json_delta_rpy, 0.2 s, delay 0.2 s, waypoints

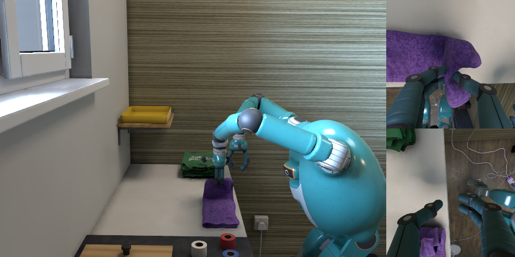R 363 -240 113, 0 0 -100, -100 -1 0, 29, tips 0 -24 145, 12 22 147, -12 22 147. L 470 -76 91, 0 -13 -99, 0 -99 13, 5, tips 0 11 144, 12 -11 145, -12 -11 145. Base. Camera 595 1582 702, 0 -98 -21, -100 0 1

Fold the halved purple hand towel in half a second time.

{"right": {"position": {"x": 0.0, "y": 0.1, "z": -0.1}, "thumb": {"thumb_x": 0.0, "thumb_y": -0.1, "thumb_z": 0.0}, "index": {"index_x": 0.0, "index_y": -1.2, "index_z": -0.1}, "middle": {"middle_x": 0.0, "middle_y": -1.3, "middle_z": -0.1}}, "left": {"position": {"x": 1.5, "y": 38.5, "z": 17.9}, "rotation": {"roll": -0.2, "pitch": 0.2, "yaw": 0.0}, "grip": 0.00, "thumb": {"thumb_x": 0.0, "thumb_y": -13.2, "thumb_z": -6.2}, "index": {"index_x": 0.0, "index_y": 7.7, "index_z": -3.2}, "middle": {"middle_x": 0.0, "middle_y": 7.8, "middle_z": -3.2}}, "base": {"forward": 0.1, "left": 0.0, "turn_left": 0.0}}
